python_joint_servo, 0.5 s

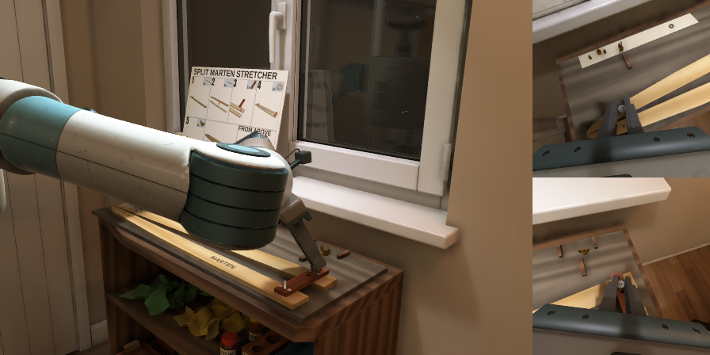R joints 61 76 -71 125 -131 79 78, 562 -480 61, 47 -23 -86, -44 -90 0, 16. L joints 57 37 -68 138 -138 101 70, 520 117 53, 48 -13 -87, -26 -97 0, 16. Torso joints 711. Base. Camera -118 -1000 453, 69 68 -25, 70 -71 1
right.servo_j([1.067, 1.331, -1.239, 2.187, -2.294, 1.376, 1.369])
right.gripper.move(0.016)
left.servo_j([0.989, 0.648, -1.191, 2.408, -2.404, 1.755, 1.223])
left.gripper.move(0.016)
torso.move(0.711)
base.move(0.000, 0.000, 0.000)

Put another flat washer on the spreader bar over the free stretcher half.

right.servo_j([1.053, 1.327, -1.244, 2.181, -2.309, 1.365, 1.376])
right.gripper.move(0.006)
left.servo_j([0.973, 0.649, -1.202, 2.401, -2.428, 1.742, 1.218])
left.gripper.move(0.006)
